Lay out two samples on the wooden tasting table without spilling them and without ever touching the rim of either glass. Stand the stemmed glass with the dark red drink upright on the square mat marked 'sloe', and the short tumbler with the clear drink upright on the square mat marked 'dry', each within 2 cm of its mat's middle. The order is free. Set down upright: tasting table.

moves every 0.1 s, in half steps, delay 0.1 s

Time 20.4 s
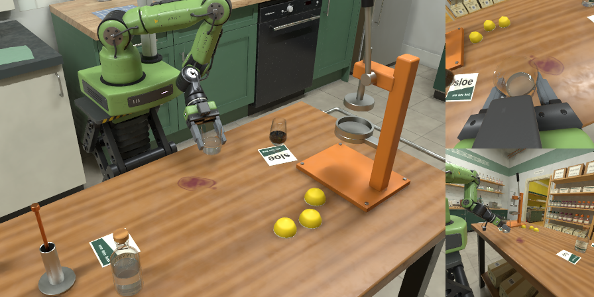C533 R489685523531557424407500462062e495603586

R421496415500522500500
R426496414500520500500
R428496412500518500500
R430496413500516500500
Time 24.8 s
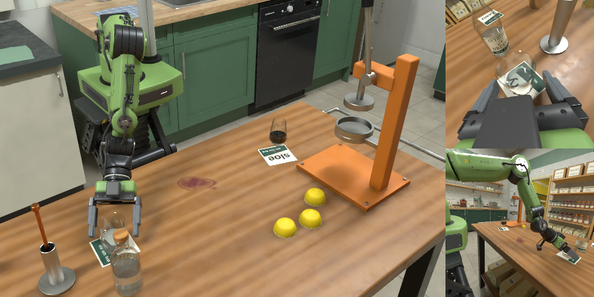C533 R435694445503557418400500497094e441600520

R496474572
R497478564
R498484548
R498490532
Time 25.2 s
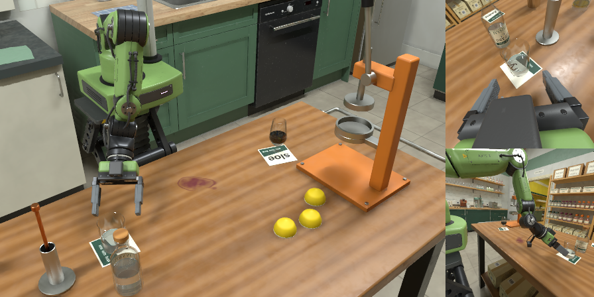C533 R434689459503558418400500497094e443593523

R499492518
hold
hold
hold
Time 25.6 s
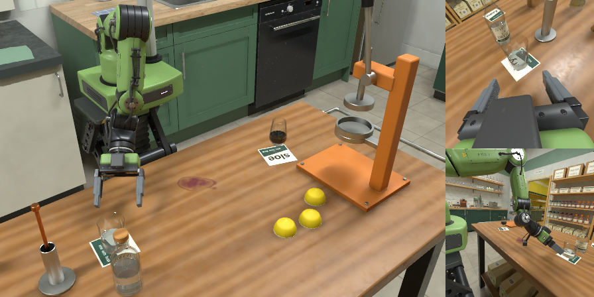C533 R435688462503558418400500497094e443592524

hold
hold
R496498501
hold
